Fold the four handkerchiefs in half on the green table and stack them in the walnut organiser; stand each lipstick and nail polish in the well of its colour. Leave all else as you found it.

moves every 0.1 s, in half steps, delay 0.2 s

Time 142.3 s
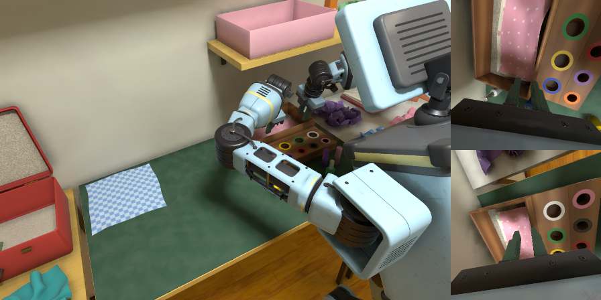C539 R568663501486595529542533415029e654603481 L528663481486595529542532415029e495615399

R526482448489500495500 L526482448489500495500
R527486446482500492506 L528486449484500493507
R523488454480500491500 L524490452480500491500
R520492461481500489503 L518494460480500491500
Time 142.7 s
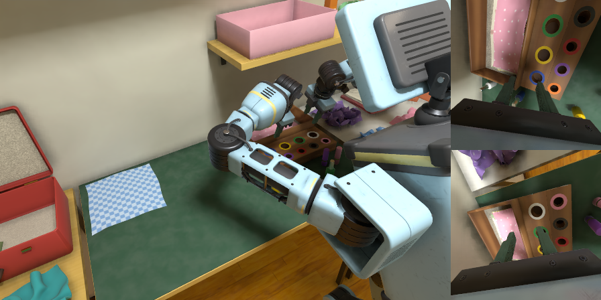C539 R574658490487596526543529414049e658600481 L534658470488596526542529414049e493613396

R513496471486500492500 L512496473484500493500e502490501
R508498482491500496500 L510498483489500495500
R505500494495500498500
L501500498498500499505
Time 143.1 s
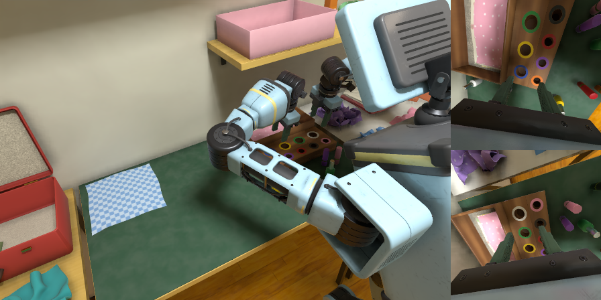C539 R578657482493599514544516412053e658599481 L538657462493599514544515411050e493611396

hold
R498500499 L500500500500500500497
hold
hold
